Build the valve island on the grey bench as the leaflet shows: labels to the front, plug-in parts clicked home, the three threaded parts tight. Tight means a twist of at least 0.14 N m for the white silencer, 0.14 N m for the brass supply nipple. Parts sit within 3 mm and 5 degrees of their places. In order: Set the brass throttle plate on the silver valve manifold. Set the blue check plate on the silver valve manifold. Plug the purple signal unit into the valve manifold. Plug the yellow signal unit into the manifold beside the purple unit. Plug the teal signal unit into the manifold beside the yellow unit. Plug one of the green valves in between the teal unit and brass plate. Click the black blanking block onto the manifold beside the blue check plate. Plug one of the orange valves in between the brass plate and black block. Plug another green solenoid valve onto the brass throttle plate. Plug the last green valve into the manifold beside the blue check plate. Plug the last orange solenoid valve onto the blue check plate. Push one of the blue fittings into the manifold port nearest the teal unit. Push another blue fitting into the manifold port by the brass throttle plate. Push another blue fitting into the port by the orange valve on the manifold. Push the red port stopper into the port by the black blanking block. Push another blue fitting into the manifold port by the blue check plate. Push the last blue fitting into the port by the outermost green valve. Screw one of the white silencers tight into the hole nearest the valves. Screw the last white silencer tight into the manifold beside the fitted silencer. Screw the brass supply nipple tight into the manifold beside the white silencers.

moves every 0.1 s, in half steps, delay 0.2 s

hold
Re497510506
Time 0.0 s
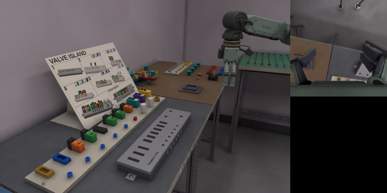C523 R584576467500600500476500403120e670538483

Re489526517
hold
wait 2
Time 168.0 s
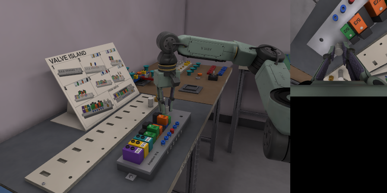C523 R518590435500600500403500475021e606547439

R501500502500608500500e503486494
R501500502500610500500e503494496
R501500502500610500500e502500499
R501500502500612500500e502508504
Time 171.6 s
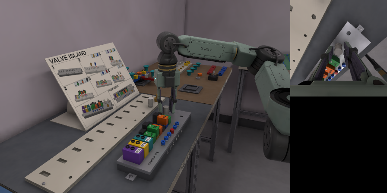C523 R518590436500600500593500536031e606549440

R500500500500392500500e500500500
R500500500500390500500e500500500
R500500500500392500500
R500500500500394500500e502498499
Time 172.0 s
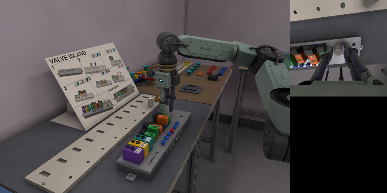C523 R518590435500600500536500593031e606548439

R500502500500390500500e499496498
R502500499502390499500e501492497
R500500500500390500500e498502501
R500500500500392500500e501494497
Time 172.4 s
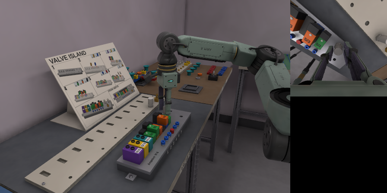C523 R518591435500600500457500590031e606548439

R500500500500392500500
R500498500500392500500e498502501
R500500500500390500500e500500500
R500500500502392499500e501490497
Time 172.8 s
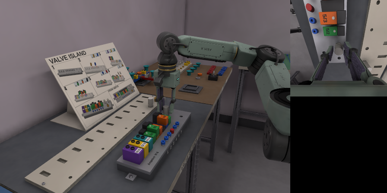C523 R518590435500600500408500540031e606549440

R500500500500414500500e503490496
R500500500499462498500
hold
R500500500500500500500
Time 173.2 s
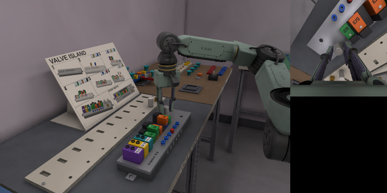C523 R518590435500600500407500462031e606548439

R500500500500500500481
R500500500
hold
hold
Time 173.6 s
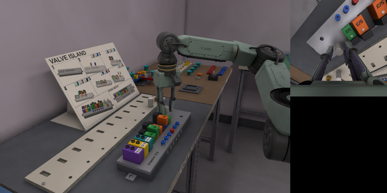C523 R518590435500600500408500461031e606548439

hold
hold
hold
hold
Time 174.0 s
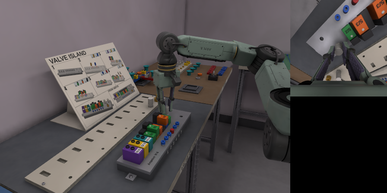C523 R518590435500600500408500461021e606548439

R500500500500524500500
R500500500500568500500
R500500500501600502500
R500500500501608502500
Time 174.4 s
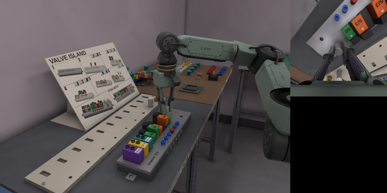C523 R518590435500600500403500475021e606545438

R500500500500610500500e504480491
R500500500500608500500e502490495
R500500500501610502500e502500499
R501500502500610500500e502498499
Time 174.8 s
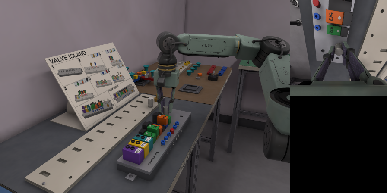C523 R518590435500600500410500543021e607540436

R501500502500610500500e500500500
R501500502502608499500e503494496
R501500502502606499500e500500500
R501500502502610499500e501504502
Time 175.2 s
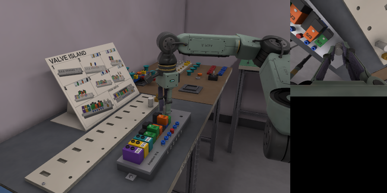C523 R518590435500600499472501596021e607540436

R501500502500608500500e501502502
R501500502502610499500e502498499
R501500502502608499500e502498499
R501498502500608500500e502498499
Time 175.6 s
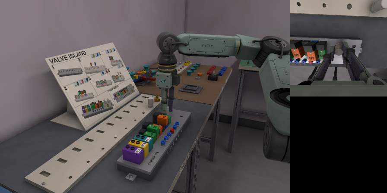C523 R517591435500600499551501586021e607540436

R501498502500608500500e501494497
R501498502502608499500e499504503
R503498501500608500500e500500500
R503498501500608500500e500500500
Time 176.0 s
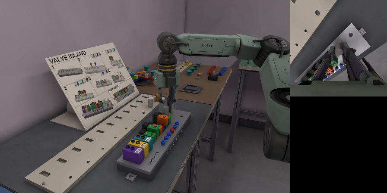C523 R517591435500600500599500510021e607540436

R503498501500610500500e500492496
R503498501500608500500e499488494
R503498501500586500500e498502501
R503498501500544500500
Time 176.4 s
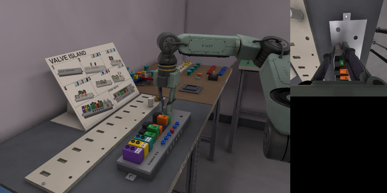C523 R517591435499600500582500443021e608540436

hold
hold
R502498499499502498510
hold
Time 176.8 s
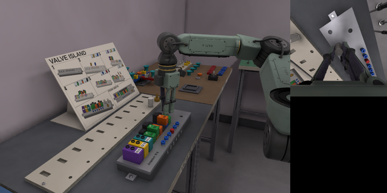C523 R517591435499600500555500416021e608540436

hold
R500500500
hold
hold
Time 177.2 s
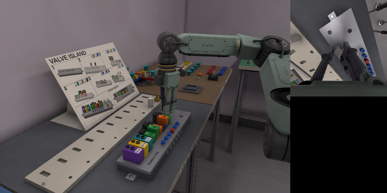C523 R518590435500600500554500416031e608540436

hold
R500486500500454500500
R499472503500408500500
R498464505500392500500e486534517
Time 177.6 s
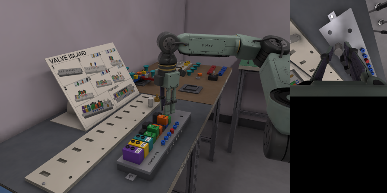C523 R518590435500600499557500418031e608540436

R495464512500390500505
R487474530502394499500
R479482548502394499500e471506509
R472490566500394500500e467502507
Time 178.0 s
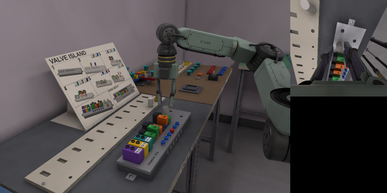C523 R516582439500600500600500495035e603547440

R469496576500392500500
R469504576500394500500
R469508572503396501500e462502505
R472512566503394501500e472472495
